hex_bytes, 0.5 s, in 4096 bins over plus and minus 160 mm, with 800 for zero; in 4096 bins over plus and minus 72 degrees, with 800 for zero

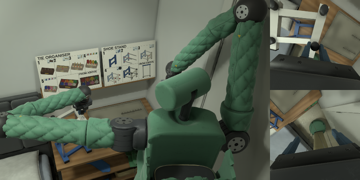R 260 998 1143, 0 100 0, 100 0 4, 110. L -266 1235 1240, -14 97 20, 80 0 60, 29. Base. Camera 1579, 4 64 77, 100 -7 0

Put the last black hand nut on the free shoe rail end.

7FF8008008008008000007E17FF866800800800FF0800800800
